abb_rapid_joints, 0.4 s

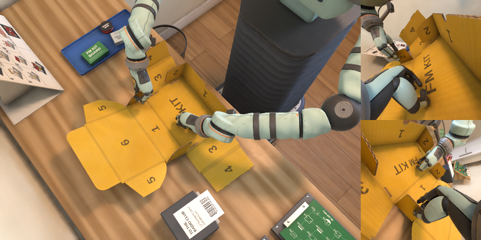R joints 61 29 -40 69 83 -81 -29, 612 -109 74, 32 -26 -91, 16 96 -22, 9, tips 13 34 103, 17 66 109, 4 44 106. L joints 65 37 -72 70 111 -42 -33, 552 52 -1, 8 -9 -99, -29 95 -11, 4, tips 16 -28 88, 15 -51 91, 5 -37 62. Torso joints 287. Base. Camera 816 345 979, -25 -31 -92, -76 65 -1
T_ROB_R: MoveAbsJ [60.6,28.7,-40.3,69.2,83.2,-81.2,-28.8], vmax, fine, tool0;
T_ROB_R: g_MoveTo 8.7;
T_ROB_R: Set_thumb [13.2,33.7,103.2];
T_ROB_R: Set_index [17.4,66.2,108.7];
T_ROB_R: Set_middle [3.8,43.8,106.2];
T_ROB_L: MoveAbsJ [64.6,36.6,-72.3,70.2,111.0,-41.5,-33.0], vmax, fine, tool0;
T_ROB_L: g_MoveTo 3.6;
T_ROB_L: Set_thumb [15.5,-27.7,88.3];
T_ROB_L: Set_index [15.0,-51.3,91.1];
T_ROB_L: Set_middle [5.5,-36.5,62.1];
Set_torso [287.3];
Set_base [0.0,0.0,0.0];

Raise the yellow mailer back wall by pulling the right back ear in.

T_ROB_R: MoveAbsJ [57.9,31.3,-41.6,77.7,87.3,-86.7,-20.2], vmax, fine, tool0;
T_ROB_R: g_MoveTo 0.0;
T_ROB_R: Set_thumb [15.4,53.7,95.1];
T_ROB_R: Set_index [17.4,61.4,107.7];
T_ROB_R: Set_middle [5.0,25.1,97.0];
T_ROB_L: MoveAbsJ [63.5,35.3,-71.7,67.7,111.7,-41.7,-35.6], vmax, fine, tool0;
T_ROB_L: g_MoveTo 6.9;
T_ROB_L: Set_thumb [13.6,-25.0,92.3];
T_ROB_L: Set_index [13.9,-51.8,92.4];
T_ROB_L: Set_middle [5.4,-36.6,61.8];
